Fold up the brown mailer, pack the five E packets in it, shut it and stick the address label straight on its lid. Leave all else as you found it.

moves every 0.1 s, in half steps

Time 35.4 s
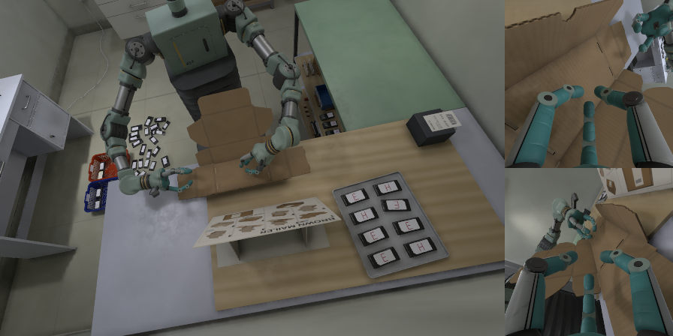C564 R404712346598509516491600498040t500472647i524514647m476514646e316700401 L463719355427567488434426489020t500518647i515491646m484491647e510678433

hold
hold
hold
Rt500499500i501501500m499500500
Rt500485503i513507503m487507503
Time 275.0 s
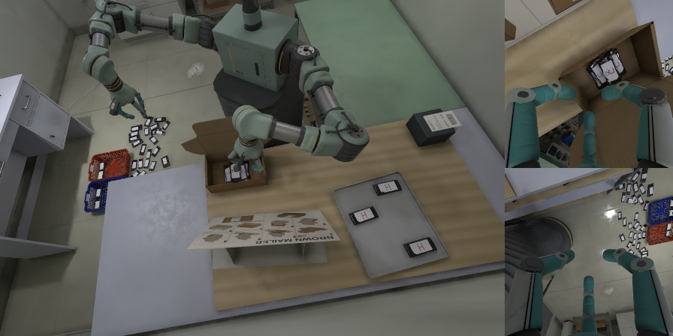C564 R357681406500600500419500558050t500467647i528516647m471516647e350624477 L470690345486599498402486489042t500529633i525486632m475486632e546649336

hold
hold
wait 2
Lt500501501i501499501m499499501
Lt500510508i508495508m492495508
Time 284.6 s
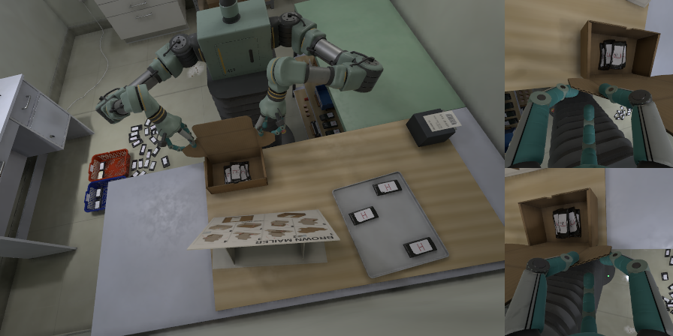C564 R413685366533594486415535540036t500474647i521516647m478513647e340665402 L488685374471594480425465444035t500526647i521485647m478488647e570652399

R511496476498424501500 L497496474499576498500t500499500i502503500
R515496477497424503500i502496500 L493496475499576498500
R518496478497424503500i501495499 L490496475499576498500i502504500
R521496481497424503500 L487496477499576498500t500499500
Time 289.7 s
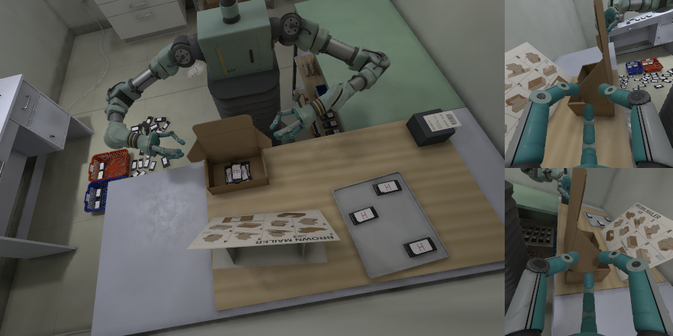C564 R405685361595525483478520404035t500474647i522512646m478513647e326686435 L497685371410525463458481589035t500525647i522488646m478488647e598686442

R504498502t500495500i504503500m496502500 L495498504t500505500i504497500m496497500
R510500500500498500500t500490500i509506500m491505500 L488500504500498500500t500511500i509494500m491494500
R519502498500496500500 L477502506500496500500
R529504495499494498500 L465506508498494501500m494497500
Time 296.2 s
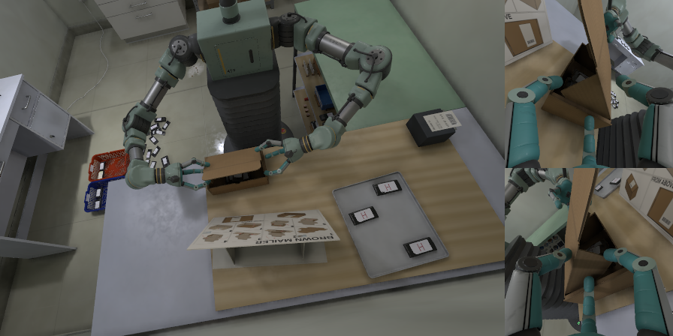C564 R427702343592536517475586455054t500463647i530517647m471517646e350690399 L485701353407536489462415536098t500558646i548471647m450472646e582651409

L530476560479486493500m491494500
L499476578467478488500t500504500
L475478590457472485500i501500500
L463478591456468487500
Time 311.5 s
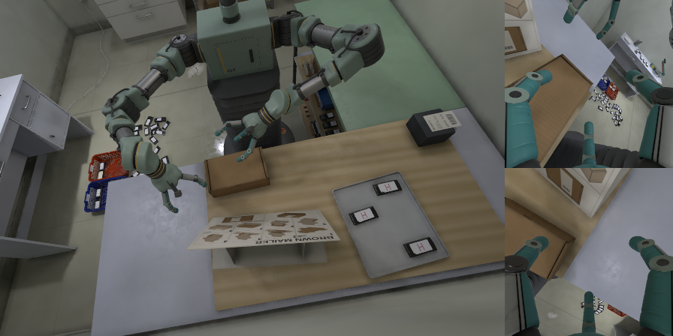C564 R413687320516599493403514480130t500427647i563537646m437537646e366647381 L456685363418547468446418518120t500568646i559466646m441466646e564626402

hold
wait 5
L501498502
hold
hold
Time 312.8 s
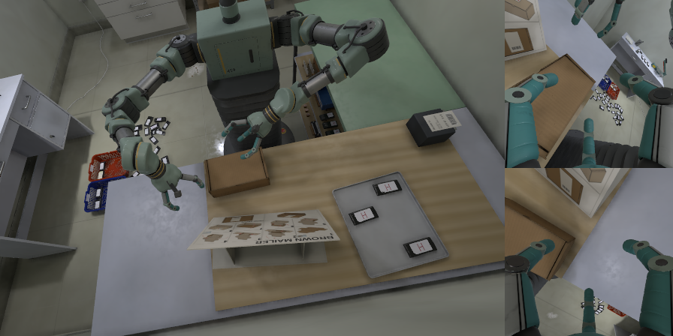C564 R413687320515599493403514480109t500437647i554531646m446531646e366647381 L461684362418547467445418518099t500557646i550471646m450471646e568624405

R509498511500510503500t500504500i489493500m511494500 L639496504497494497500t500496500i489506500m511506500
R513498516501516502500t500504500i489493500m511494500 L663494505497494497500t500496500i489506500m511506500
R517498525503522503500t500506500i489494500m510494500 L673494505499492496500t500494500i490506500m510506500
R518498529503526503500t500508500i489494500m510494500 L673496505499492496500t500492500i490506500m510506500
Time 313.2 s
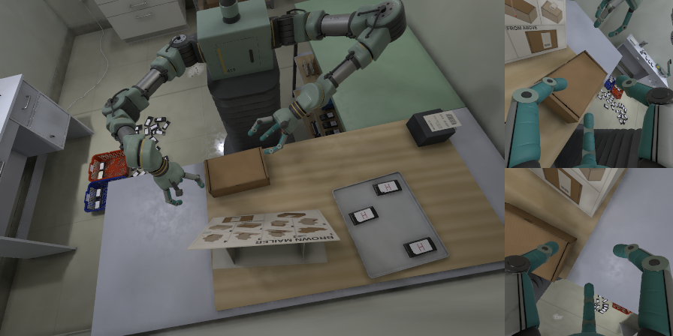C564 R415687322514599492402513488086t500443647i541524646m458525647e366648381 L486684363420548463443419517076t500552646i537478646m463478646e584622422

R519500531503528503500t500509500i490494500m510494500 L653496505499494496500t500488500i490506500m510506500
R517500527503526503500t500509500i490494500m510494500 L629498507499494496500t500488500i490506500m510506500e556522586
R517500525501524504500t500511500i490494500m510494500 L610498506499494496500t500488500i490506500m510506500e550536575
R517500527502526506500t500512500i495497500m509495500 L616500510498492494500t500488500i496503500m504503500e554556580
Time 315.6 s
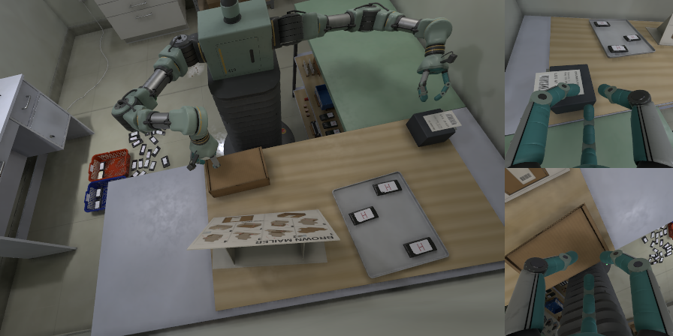C564 R434689349491600498435496576040t500472647i524514646m476514646e376646377 L647697406493554416418449474034t500525646i521488647m478488646e601678503

L620520560492466481500e496516501
L592514547493474485500e499512496
L563508534496482488500e502506493
L538504521497488493500e501506494
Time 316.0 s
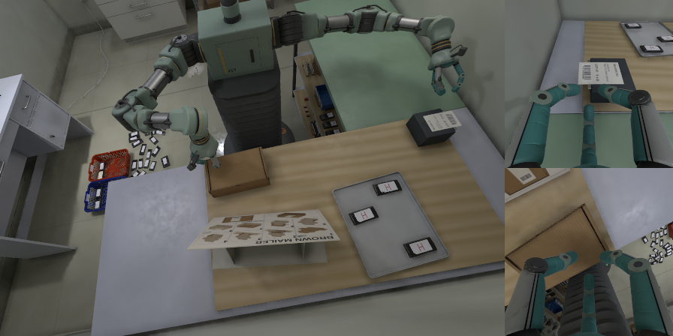C564 R434689349491600498435496576040t500472647i524514646m476514646e376646377 L665701414512551414419455463034t500525646i521488647m478487646e600680504

L517500512
hold
hold
hold
hold
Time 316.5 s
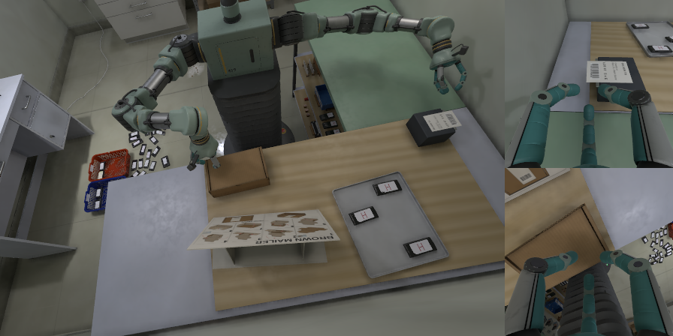C564 R434689349491600498435496576040t500472647i524514646m476514646e376646377 L668701416515550414419456461034t500525646i521488647m478488646e600681504

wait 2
R496498501 L494494502
R494498502
L494494502
hold
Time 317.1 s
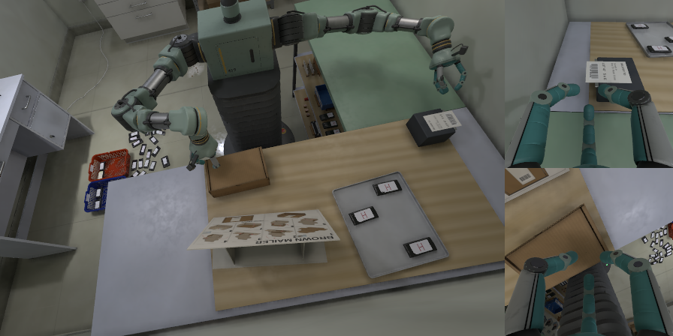C564 R434689349491600498435496576040t500472647i524514646m476514646e375646377 L667701416515550414419456461034t500525646i521488647m478488646e600681504

hold
hold
L497502497494500499500
L498512491489500499500
L499526483476500496500
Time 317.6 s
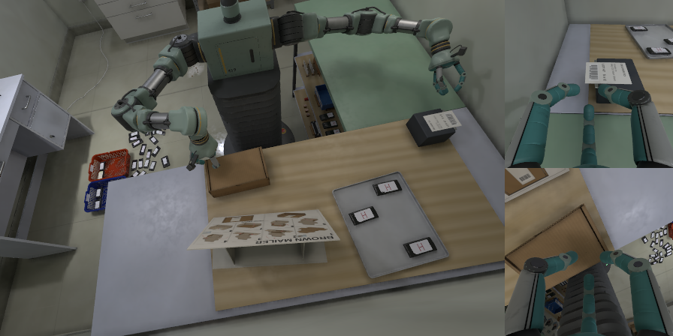C564 R434689349491600498435496576040t500472647i524514646m476514646e375646377 L667702415515546413419455462034t500525646i521488647m478488646e599682504

L501540473467502494500
L501548463460502491500
R498498501 L502548458460502491500
L501538453467500494500
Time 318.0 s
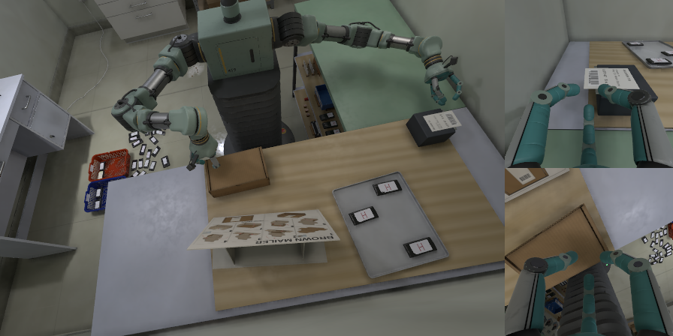C564 R434689349491600498435496576040t500472647i524514646m476514646e375646377 L668710408516526405417452473034t500525646i521488647m478487646e597694498

L502524452476500496500
L504512453486500498500
L505504458
L502498468
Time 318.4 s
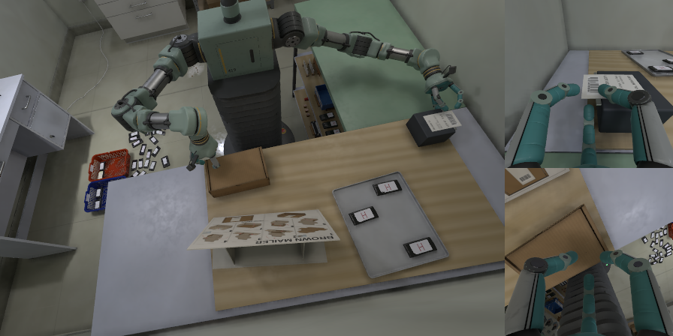C564 R434689349491600498435496576040t500472647i524514646m476514646e375646377 L669713400516517403416450478034t500525646i521488647m478487646e596700489

L502496478
hold
L499496496
hold
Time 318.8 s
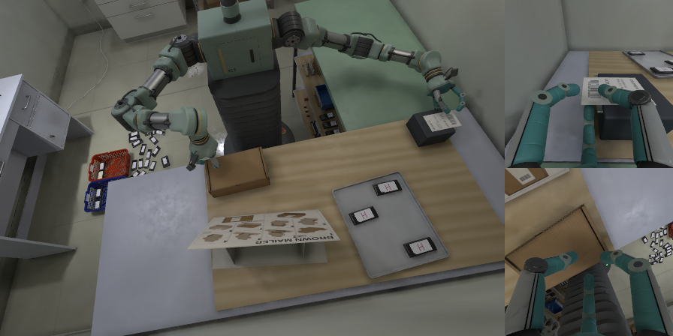C564 R434689349491600498435496576040t500472647i524514646m476514646e375646377 L670713398516518403416450478034t500525646i521488647m478487646e597699487

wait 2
Lt500496500i496502500m504502500
hold
Lt500496500i496502500m504502500
Lt500496500i496503500m504502500
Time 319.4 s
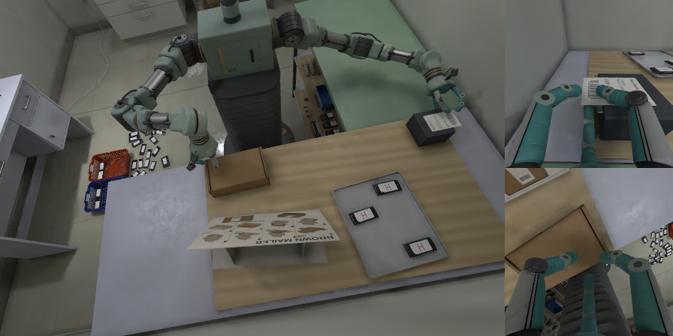C564 R434689349491600498435496576040t500472647i524514646m476514646e375646377 L670713398516518403416450477026t500521646i518490647m482489646e597699487

Lt500496500i496502500m504502500
Lt500496500i496503500m504503500
Lt500496500i495502500m504503500
Lt500496500i495502500m504503500
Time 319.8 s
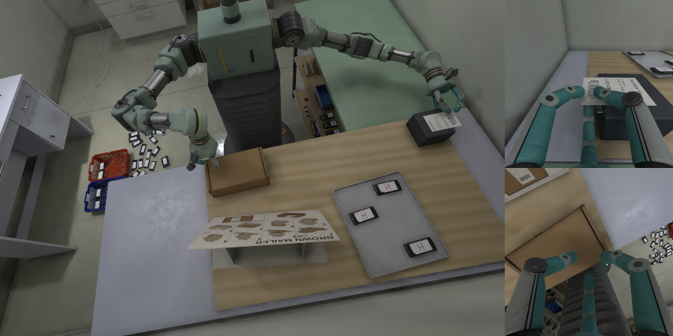C564 R434689349491600498435496576040t500472647i524514646m476514646e375646377 L670713398516518403416450477016t500516646i513492647m486492647e597699487

Lt500496500i495503500m504502500
Lt500496500i495503500m505502500
Lt500496500i495503500m505502500
Lt500496501i495503500m505503500
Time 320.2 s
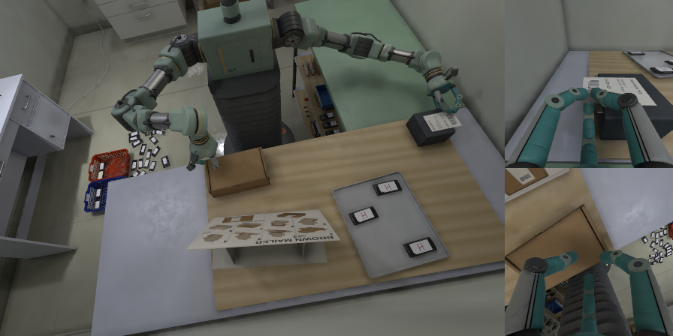C564 R434689349491600498435496576040t500472647i524514646m476514646e375646377 L670713398516518403416450477005t500511646i508495647m491494647e597699487

Lt500496500i496503499m505503499
L496496501499500498500t500495500i499500499m501501499
Lt500497498i495502497m505503497
Lt500494496i489506494m510506494
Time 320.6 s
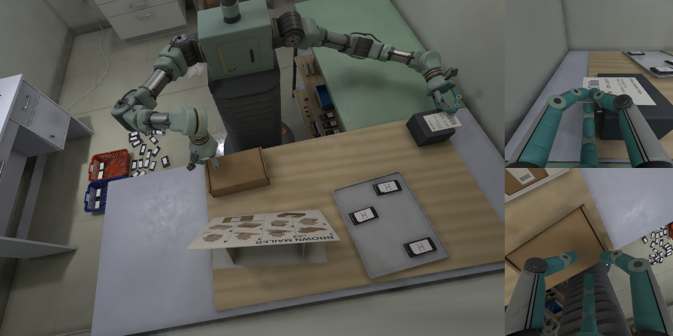C564 R434689349491600498435496576040t500472647i524514646m476514646e375646377 L669713398516517403416451478002t500508647i507496647m491495647e597700487

Lt500493496i487507493m512508493
Lt500493496i488506493
L497496503
hold
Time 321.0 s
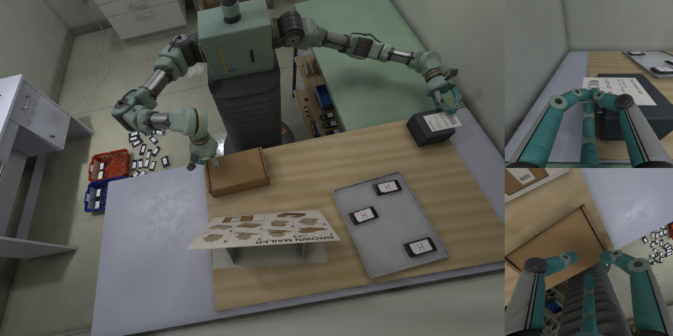C564 R434689349491600498435496576040t500472647i524514646m476514646e375646377 L669713398516517403416451478000t500508646i506497647m493496647e597700487

L497498503
hold
hold
L497498503m510507494
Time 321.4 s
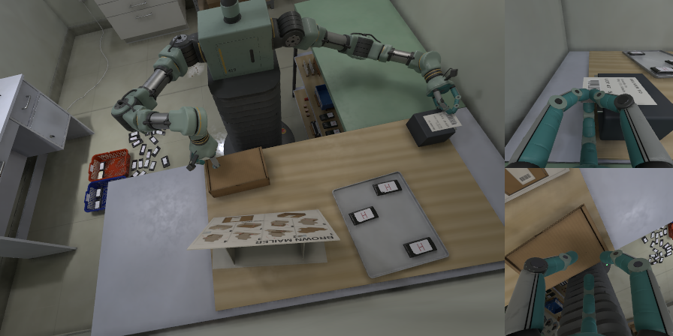C564 R434689349491600498435496576040t500472647i524514646m476514646e375646377 L670713398516517403416451478000t500508646i506497647m493496647e597700486

Lm511506494
hold
hold
hold
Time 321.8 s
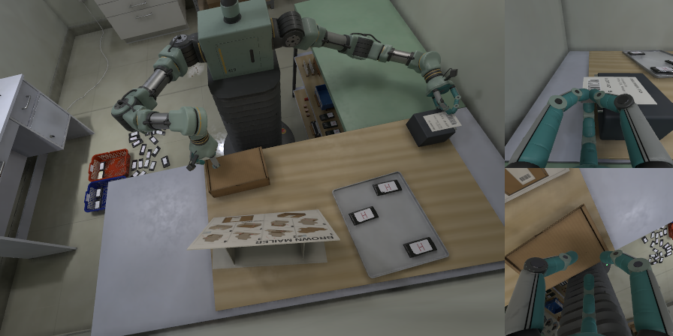C564 R434689349491600498435496576040t500472647i524514646m476514646e375646377 L670713398516517403416451478000t500508646i506497647m493496647e597700486

L497494503
L497490503
L497480503
L497470503
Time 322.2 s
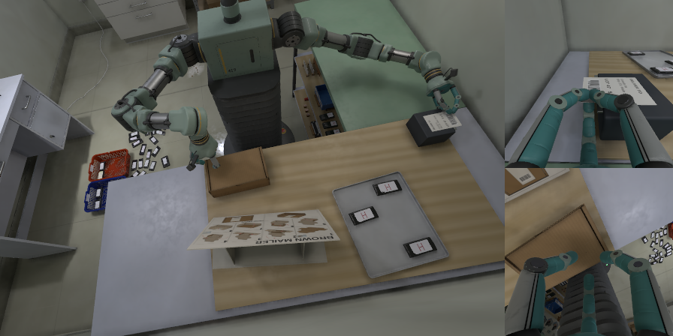C564 R434689349491600498435496576040t500472647i524514646m476514646e375646377 L670713398516517403416451478000t500508646i506497647m493496647e597700487

L497456505
L495442509e507484515
L495430517t500492496i488506493m511506493e506478521
L495420519t500493497i489505494e507474525
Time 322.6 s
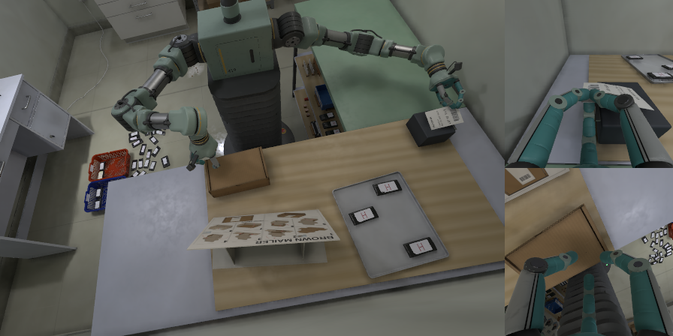C564 R434689349491600498435496576040t500472647i524514646m476514646e375647377 L669705399516517403416451478000t500508646i506498647m493496647e598697490

L493424521
L493440516
L494460512t500493496
hold
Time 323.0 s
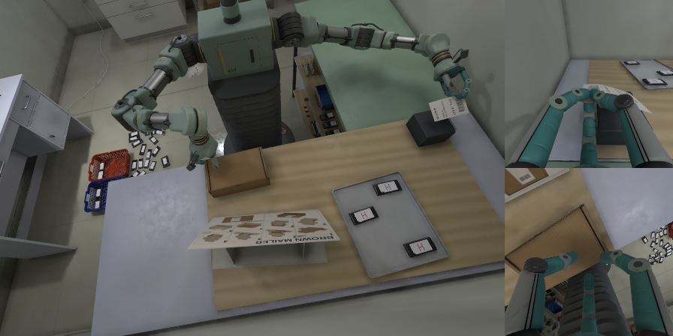C564 R434689349491600498435496576040t500472647i524514646m476514646e375647377 L669694401516517403416451477000t500508646i506498647m493496647e599693494

hold
hold
hold
L486494498500502500500
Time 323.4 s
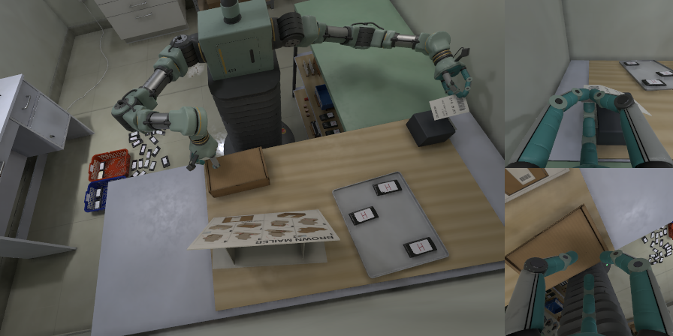C564 R434689349491600498435496576040t500472647i524514646m476514646e376647377 L669694402516517403416451478000t500508646i506498647m493496647e599693494

L473492496502506499500
L449488487503512500500
L425484481504518499500
L394478470506524501500e492502522
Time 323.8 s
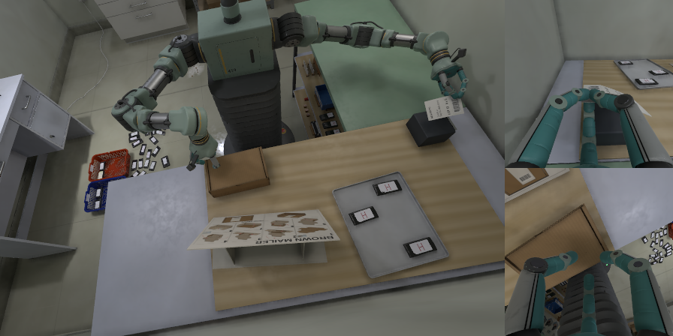C564 R434689349491600498435496576040t500472647i524514646m476514646e375647377 L662692400511518402415451482000t500508646i506498647m493496647e598693496

L370476463507530499500e492502522
L354472458507534499500e495498517
L347472456509538498500i488506493e500490510
L343472454510538500500t500491495i487507491m513507492e505484503
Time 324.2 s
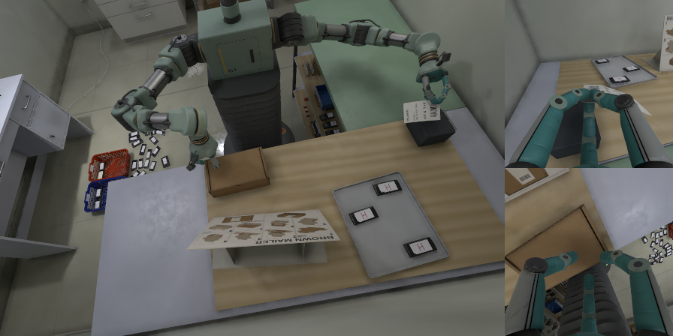C564 R434689349491600498435496576040t500472647i524514646m476514646e375646377 L639689393493523403412452495000t500508646i506498647m493496647e597693500

L340472454510538500500t500490495i486507491m514508491e509482495
L342474453510538500500t500491496i487506492m513507493e514478486
L342476453507538499500t500490495i486507491m514507491e518472478
L342482450507538499500i485508490m515508490e522466467
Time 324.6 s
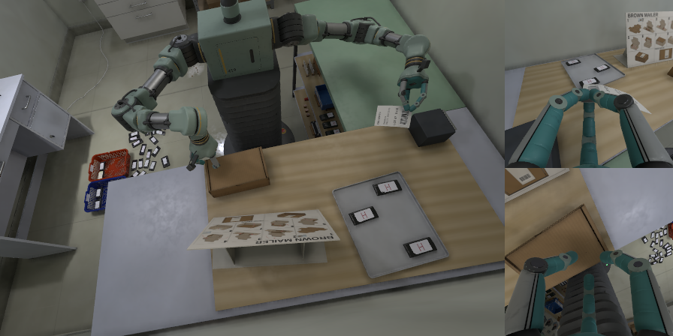C564 R434689349491600498435496576040t500472647i524514646m476514646e376647377 L613685385473528408413452511000t500508646i506498647m493496647e599689499

L343486449507538499500t500492495i487507492m513507492e527450460
L344492446510538500500t500491495i486507491m514508491e535422454
L344496446510538500500t500490495i485508491e540392445
L342500444510538500500e539376427
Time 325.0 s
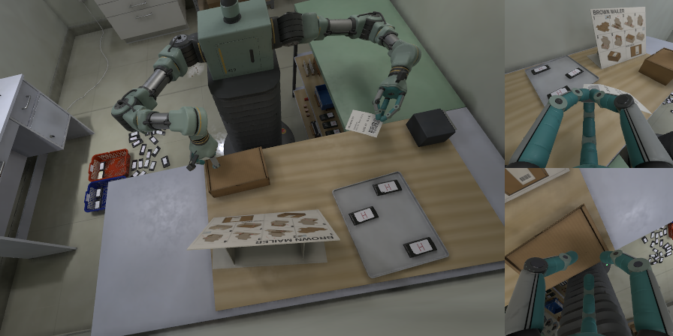C564 R434689349491600498435496576040t500472647i524514646m476514646e376646377 L586684376454533417417452527000t500508646i506498647m493496647e604678493

L344502443509538498500e533378404
L343502442507538499500t500490494
Re505500496 L343502442508538501500e512404368
L343502442508538501500e500420356
